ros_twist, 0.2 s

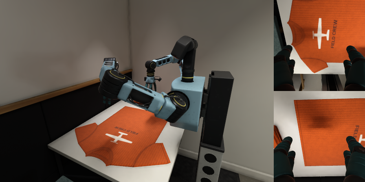R 356 -205 252, 0 0 -100, 1 100 0, 112, tips 19 -66 131, 19 66 131, -19 66 131, -19 -66 131. L 466 144 300, 0 0 -100, 1 -100 0, 112, tips 19 66 131, 19 -66 131, -19 -66 131, -19 66 131. Base. Camera -46 777 606, 45 -84 -31, -88 -47 -3

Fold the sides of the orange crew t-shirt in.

right_twist: {linear: {x: -0.006, y: -0.027, z: -0.005}, angular: {x: 0.00, y: 0.00, z: -0.36}}
right_gripper: {position: 0.112}
right_thumb: {thumb_x: 0.000, thumb_y: 0.000, thumb_z: 0.000}
right_index: {index_x: 0.000, index_y: 0.000, index_z: 0.000}
right_middle: {middle_x: 0.000, middle_y: 0.000, middle_z: 0.000}
right_ring: {ring_x: 0.000, ring_y: 0.000, ring_z: 0.000}
left_twist: {linear: {x: -0.029, y: 0.039, z: -0.017}, angular: {x: 0.00, y: 0.00, z: 0.36}}
left_gripper: {position: 0.112}
left_thumb: {thumb_x: 0.000, thumb_y: 0.000, thumb_z: 0.000}
left_index: {index_x: 0.000, index_y: 0.000, index_z: 0.000}
left_middle: {middle_x: 0.000, middle_y: 0.000, middle_z: 0.000}
left_ring: {ring_x: 0.000, ring_y: 0.000, ring_z: 0.000}
cmd_vel: {linear: {x: 0.000, y: 0.000}, angular: {z: 0.00}}
